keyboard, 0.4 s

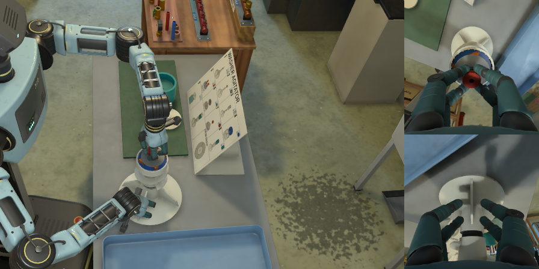R -40 1415 775, 15 88 45, -95 0 33, 30, tips 19 -23 131, 19 23 131, -19 23 131, -19 -23 131. L -10 1231 867, 0 100 1, 54 1 -84, 6, tips 19 11 131, 19 -11 131, -19 -11 130, -19 12 131. Base. Camera 1516, 9 79 61, 99 -12 0

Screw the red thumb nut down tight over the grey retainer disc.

R> x1 L> z5 thumb 1 7 2 index 0 -10 3 middle 0 -8 2 ring 0 7 1
